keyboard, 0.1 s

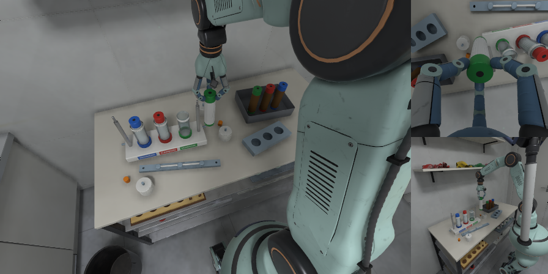R 16 421 471, 1 100 1, -90 0 43, 36, tips 0 -26 146, 24 14 146, -21 12 146. Base. Head -19 55. Camera 747, 0 82 57, 100 0 0

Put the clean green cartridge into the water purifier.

> a23 r4 w8 q3 x15
